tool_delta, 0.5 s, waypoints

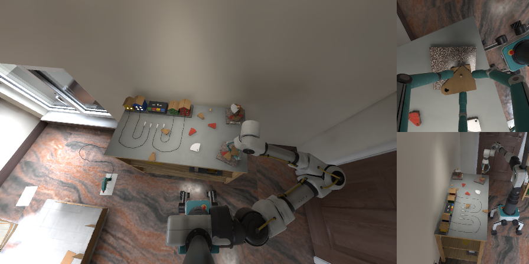R 228 808 276, 0 100 0, -85 0 -53, 40, tips 0 -27 199, 22 13 199, -23 13 199. Base. Camera 965, 0 89 46, 100 0 0

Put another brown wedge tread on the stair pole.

R501501541500500500485t500509498i489494497m512493497 B500500500
